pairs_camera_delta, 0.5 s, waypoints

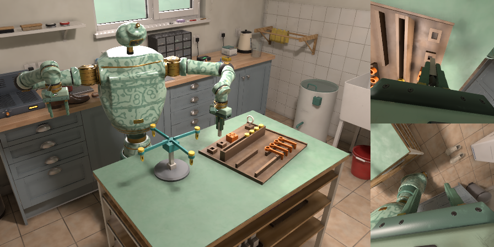R -592 -47 1452, 0 88 48, -95 16 -28, 60. L 182 20 1624, 1 89 45, -71 -31 63, 13. Base. Camera 904, -1 -88 -47

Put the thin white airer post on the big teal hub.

R: position x=+0 y=+0 z=+0 | L: position x=-159 y=-42 z=-118 rotation rx=+0.7 ry=+3.8 rz=+2.5 grip=-13 | base forward=+0 left=+0 turn_left=+0.0
